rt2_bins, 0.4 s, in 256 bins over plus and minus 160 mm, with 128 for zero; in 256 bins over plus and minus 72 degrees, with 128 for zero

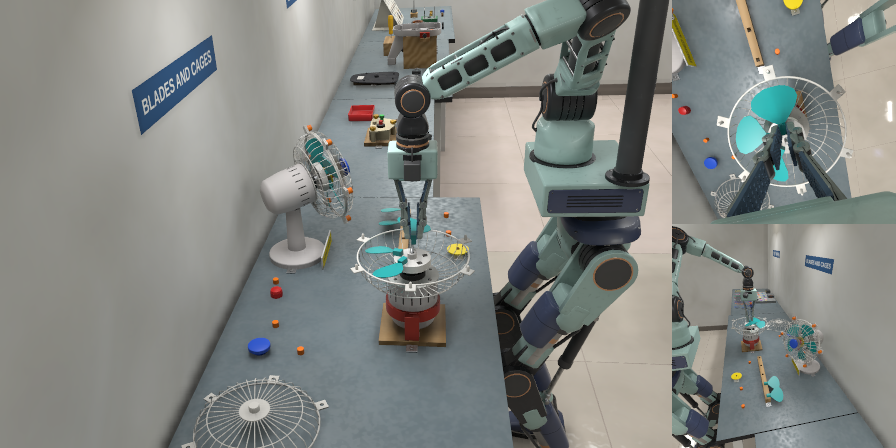R 382 301 228, 0 -1 -100, -100 2 0, 11. Base. Camera 376 1495 863, 12 -88 -46, -99 -11 -6

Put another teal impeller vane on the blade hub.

0 128 129 127 128 128 127 255 128 128 128
